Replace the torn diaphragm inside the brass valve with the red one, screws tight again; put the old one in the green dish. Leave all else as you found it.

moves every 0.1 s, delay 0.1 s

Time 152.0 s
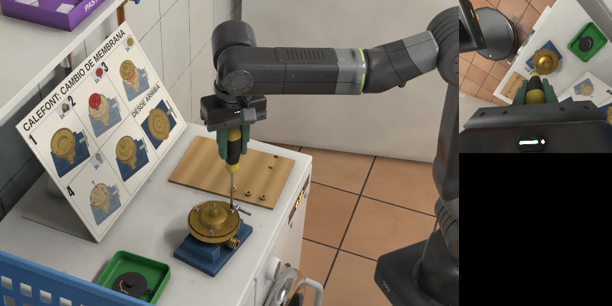C541 R503728515500600500416500445029e594661506

R501499500500446500500
R501499500500445500500
R501500500500445500500
R501499500500445500500
R501499499500445500500
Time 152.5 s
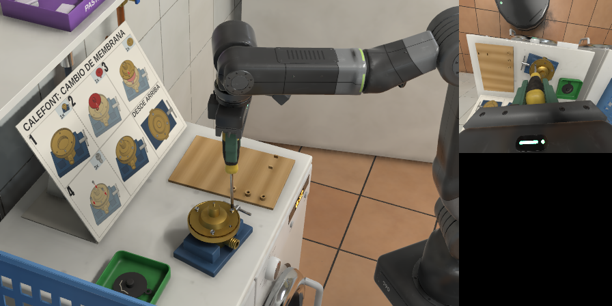C541 R503728516500600500504500400029e594661506

R501499499500445500500
R501499500500446500500
R501499500500446500500
R501499500500445500500
R501499500500445501500
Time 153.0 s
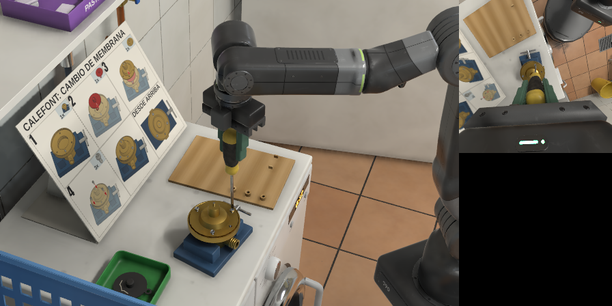C541 R503728515501600500588500453029e594661506

R501499500500445501500
R501499500500445500500
R501500500500445500500
R501500500500445500500
R501499500500446500500
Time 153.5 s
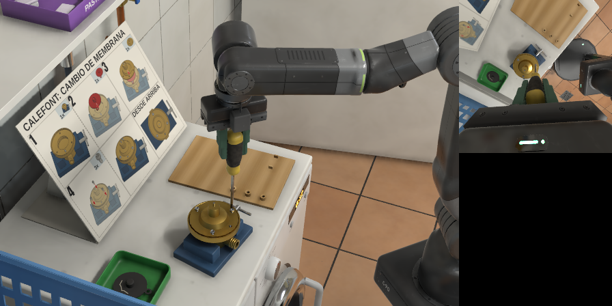C541 R503728516500600500585500552029e594661506

R501499499500446500500
R501499499500445500500
R501499500500449500500
R501499500500468500500
hold
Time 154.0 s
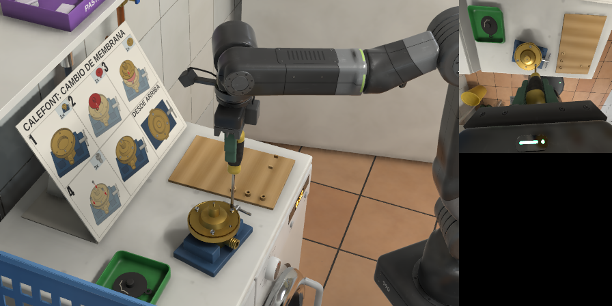C541 R503728516500600500513500599029e594661506

hold
hold
R501503500
R502506500500503500500
R502504500500523500500
R501502500500544501500
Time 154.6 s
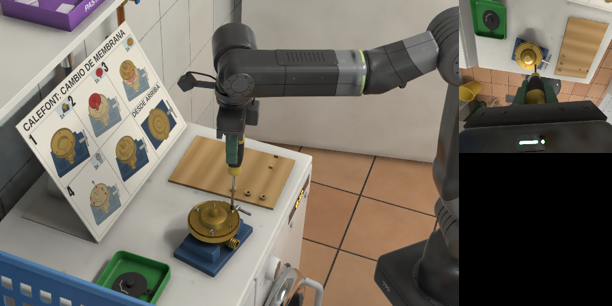C541 R503729516500600500518500598029e594661506

R501502500500554500500
R500502500500556500500
R501501499500556500500
R501501499500556500500
R501501499500556500500
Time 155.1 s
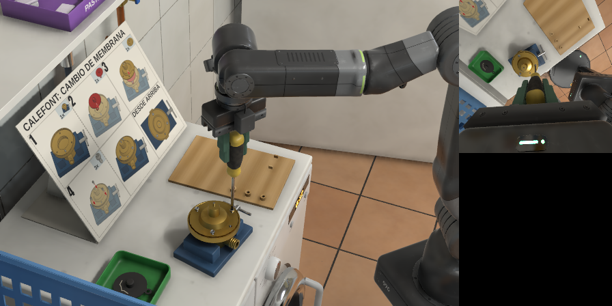C541 R503730516500600500593500537029e594661506

R501501500500556500500
R501501500500556500500
R501501500500556500500
R501501499500556500500
R501501499500556500500
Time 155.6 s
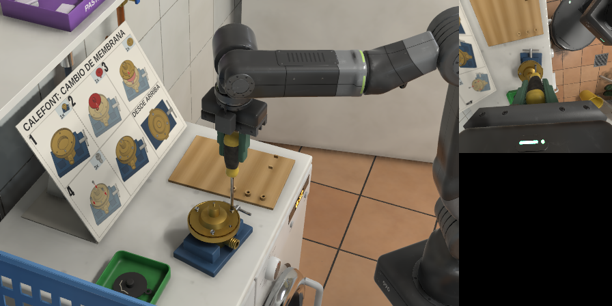C541 R503730516500600500578500438029e594661506

R501501500500556500500
R501501500500552500500
R501501500500533500500
R501501499500512500500
hold
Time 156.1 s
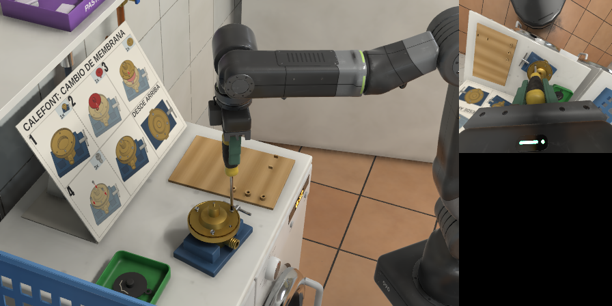C541 R503730516500600500508500400029e594661506

hold
R501501500499523500500
R501502500499547500500
R501502499500555500500
R501502499500556500500
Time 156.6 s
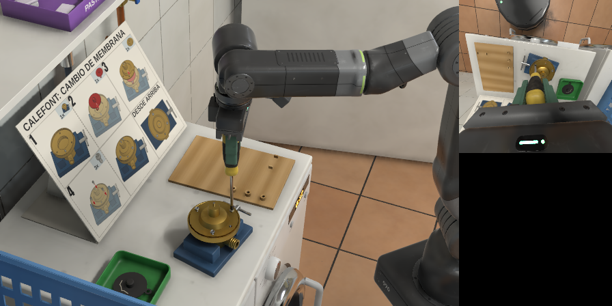C541 R503730516500600500464500407029e594661506

R501502499500556500500
R501502500499556500500
R501502500499556500500
R501502499500556500500
R501502499500556500500
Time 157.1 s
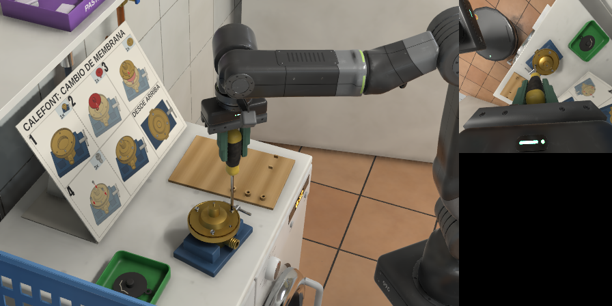C541 R503730516500600500401500485029e594661506

R501502499500556500500
R501502500499556500500
R501502500499556500500
R501502499500556500500
R501502499500552500500
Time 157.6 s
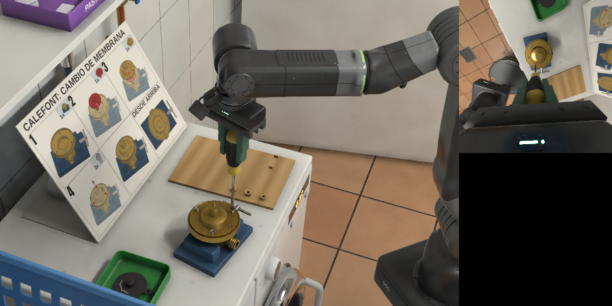C541 R503730516500600500447500585029e594661506

R501502499500533500500
hold
R500502499500502500500
hold
hold
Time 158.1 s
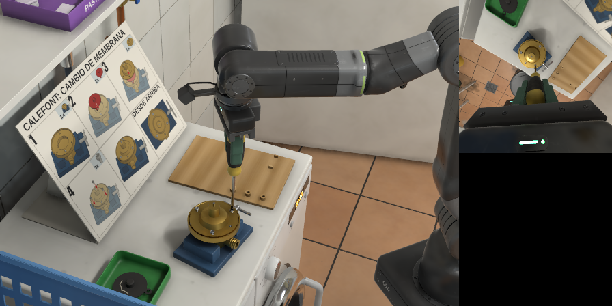C541 R503730516500600500474500596029e594661506

R501498500
R501495500499496500500
R501495500499475500500
R501497499500453501500
R501498499500443501500
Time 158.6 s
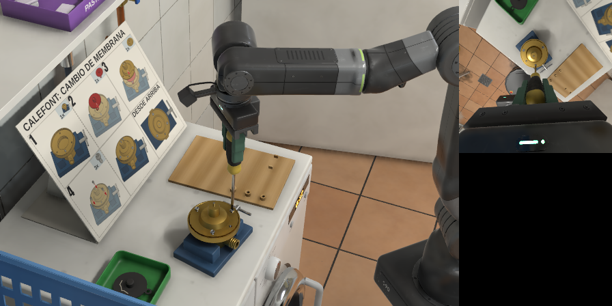C541 R503729516500600500441500581029e594661506

R501499500500441500500
R501500500500441500500
R501499500500441500500
R501499499500441500500
R501499499500441500500
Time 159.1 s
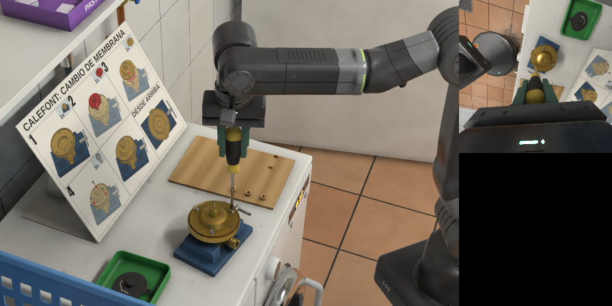C541 R503728515500600500402500482029e594661506

R501499500500440500500
R501499500500440500500
R501499500500441500500
R501499500500441500500
R501499500500441500500
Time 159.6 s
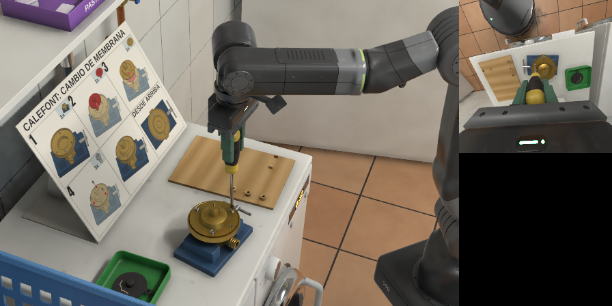C541 R503728515500600500474500404029e594661506

R501500500500441500500
R501499500500441500500
R501499500500441500500
R501499499500440500500
R501499499500440501500
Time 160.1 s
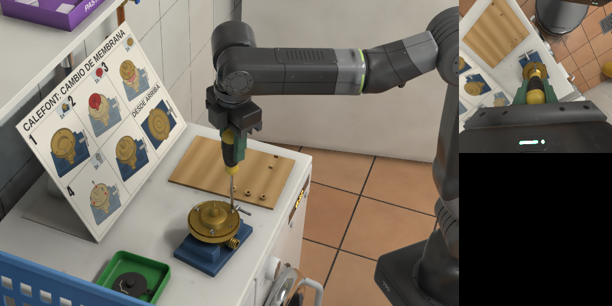C541 R503728515501600500576499434029e594661506

R501499500500441501500
R502499500500441500500
R501500500500441500500
R501500500500445500500
R501503500500465500500
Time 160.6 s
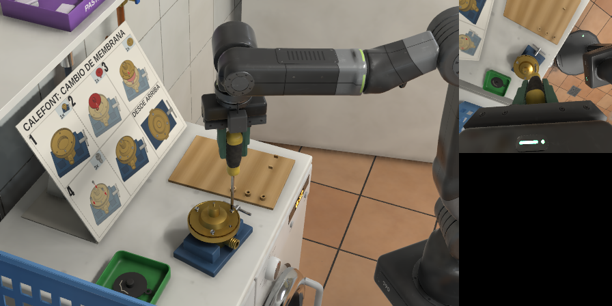C541 R503729516500600500590500543029e594661506

R501505500500492500500
R501504500500523501500
R501502500500547501500
R501502499500558500500
R500502499500560500500
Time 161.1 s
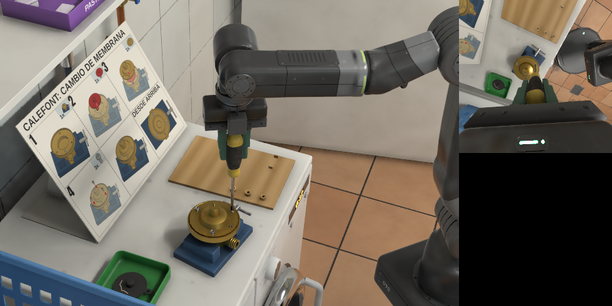C541 R503730516500600500600500491029e594661506

R501502499500560500500
R501502500500560500500
R501502500500560500500
R501502500499560500500
R501502500500560500500
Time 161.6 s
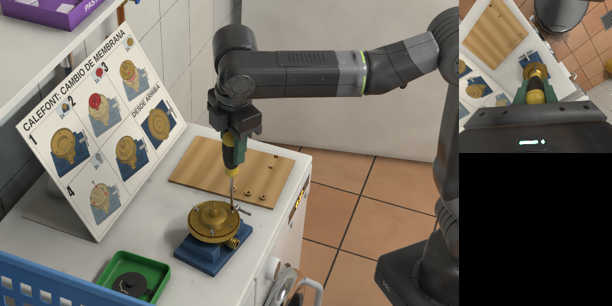C541 R503730516500600500535500406029e594661506

R500502499500561500500
R500502499500561500500
R501502500500560500500
R501502500499560501500
R501502500499560501500
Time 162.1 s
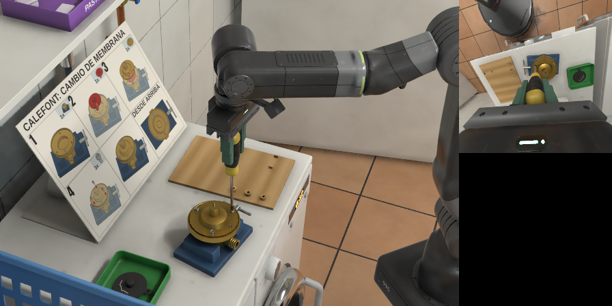C541 R503730516500600500423500436029e594661506

R500502499500560500500
R500502499500560500500
R501502499500560500500
R501502500500560501500
R501502500500560501500
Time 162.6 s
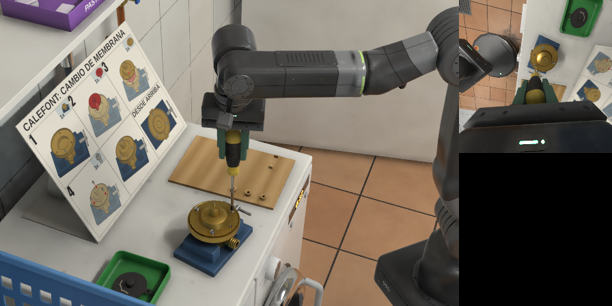C541 R503730515500600500405500531029e594661506

R501502500499561500500
R500502500500561500500
R501502499500556500500
R501502499500535501500
R501502499500513501500
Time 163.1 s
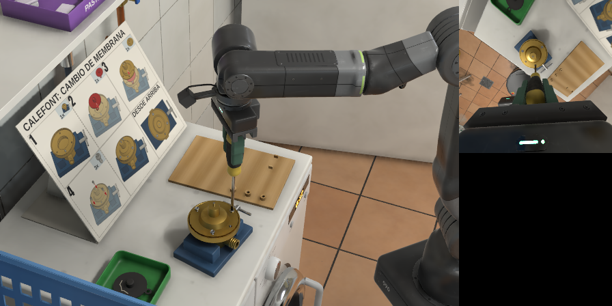C541 R503730516500600500472500596029e594661506

hold
hold
R500498500
R500495500499496500500
R500495500499475500500
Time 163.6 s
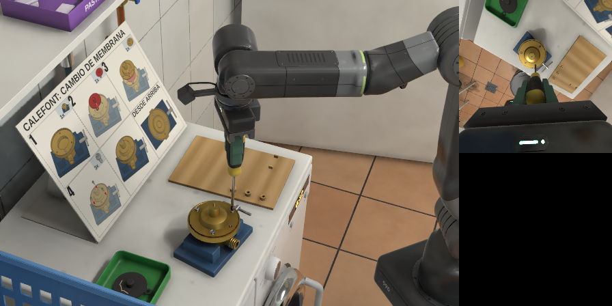C541 R502729516500600500471500596029e594661506

R501497500500453500500
R501498499500443500500
R501499499500441500500
R501499500500441500500
R501499500500441500500
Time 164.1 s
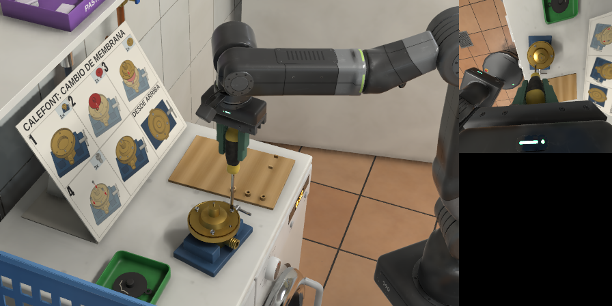C541 R502729515500600500404500526029e594661506

R501499500500441500500
R501500500500441500500
R502500500500441500500
R502499499500440500500
R501499499500440500500
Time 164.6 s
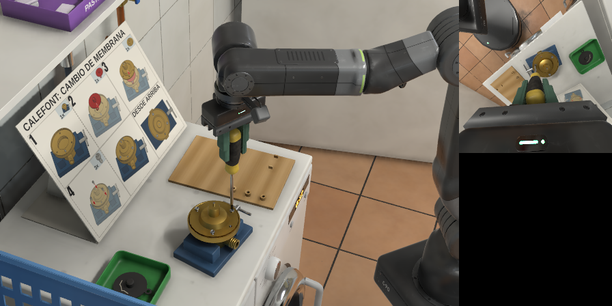C541 R503729515500600500434500424029e594661506

R501499500500441500500
R501499500500441500500
R501499500500441500500
R501499500500441500500
R501499500500441500500
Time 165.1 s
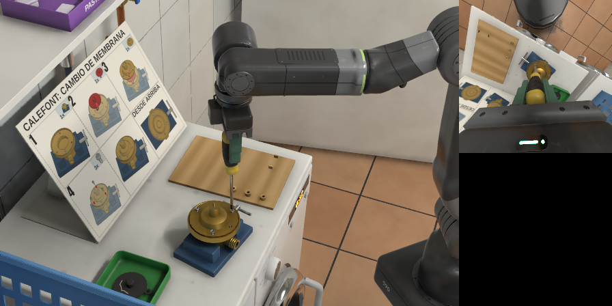C541 R503729515500600500539500408029e594661506

R501499500500440500500
R501499500500440500500
R501499500500441500500
R501499500500441500500
R501500500500441501500
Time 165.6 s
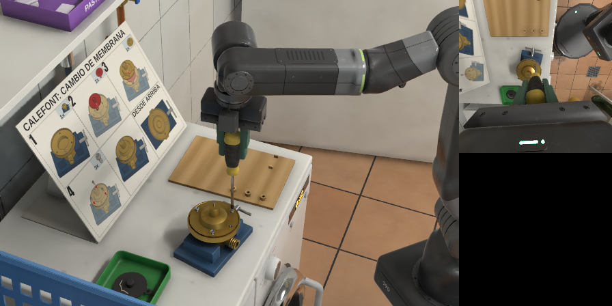C541 R503728516501600500600499496029e594661506

R501500499500445501500
R501502499500465500500
R501505500500492500500
R501505500500523500500
R501503500500547500500
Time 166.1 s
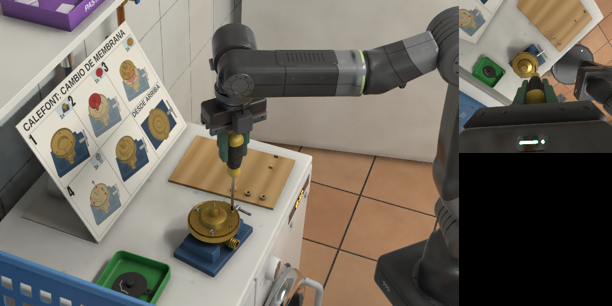C541 R503730516500600500594500533029e594661506

R501502499500558500500
R501502499500560500500
R501502499500560500500
R501502500500560500500
R501502500500560500500
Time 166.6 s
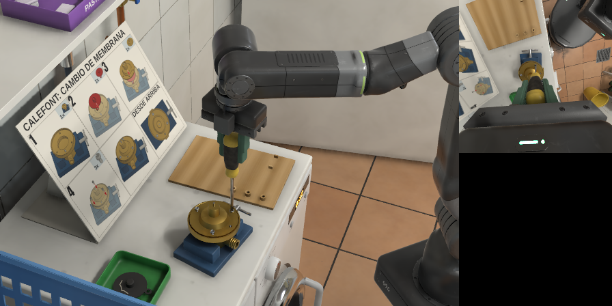C541 R503730515500600500572500431029e594661506

R501502500500560500500
R501502499500560500500
R501502499500561500500
R501502500500561500500
R501502500499560500500
